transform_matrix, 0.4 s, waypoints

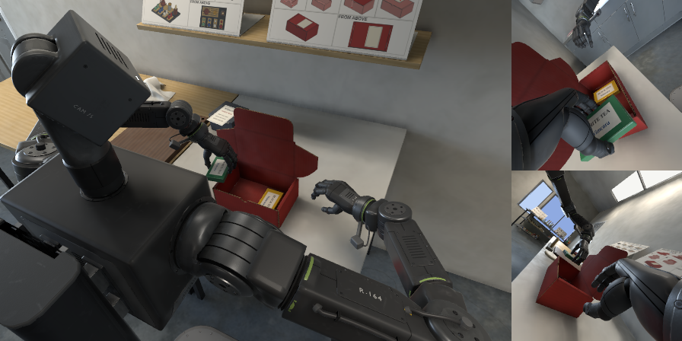R 427 -216 136, 22 60 -77, 26 72 64, 27, tips 13 19 105, 17 59 106, 3 59 105, -10 60 102, -23 62 92. L 455 110 114, -1 0 -100, -23 97 0, 53, tips 11 -5 104, 18 -70 106, 4 -71 105, -10 -72 102, -23 -68 92. Base. Camera -147 -388 817, 62 38 -69, 46 -88 -8
right matrix: -0.940 0.265 0.217 0.427 0.342 0.722 0.602 -0.216 0.003 0.639 -0.769 0.136; gripper: 0.027; thumb: 0.013 0.019 0.105; index: 0.017 0.059 0.106; middle: 0.003 0.059 0.105; ring: -0.010 0.060 0.102; little: -0.023 0.062 0.092
left matrix: -0.972 -0.233 -0.006 0.455 -0.233 0.972 0.003 0.110 0.005 0.005 -1.000 0.114; gripper: 0.053; thumb: 0.011 -0.005 0.104; index: 0.018 -0.070 0.106; middle: 0.004 -0.071 0.105; ring: -0.010 -0.072 0.102; little: -0.023 -0.068 0.092
base: 0.000 0.000 0.000

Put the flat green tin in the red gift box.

right matrix: -0.940 0.263 0.218 0.427 0.342 0.722 0.602 -0.217 0.001 0.640 -0.768 0.135; gripper: 0.026
left matrix: -1.000 -0.012 0.000 0.469 -0.012 1.000 0.002 0.041 0.000 0.002 -1.000 0.073; gripper: 0.038; thumb: 0.013 -0.027 0.102; index: 0.018 -0.058 0.105; middle: 0.004 -0.066 0.105; ring: -0.011 -0.068 0.102; little: -0.024 -0.068 0.092
base: 0.001 0.001 0.000
